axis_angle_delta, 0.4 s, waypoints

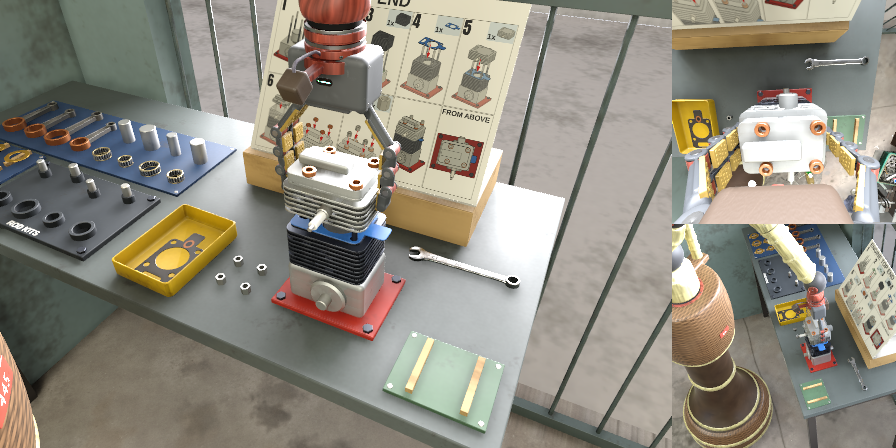R 565 170 183, 0 0 -100, 71 -71 0, 111. Camera 403 -329 542, 24 75 -62, 95 -31 -1

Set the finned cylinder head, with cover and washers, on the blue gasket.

position: 0.0 0.1 -0.7; rotation: 0.16 -0.87 -0.46 0.2; gripper: 10.2
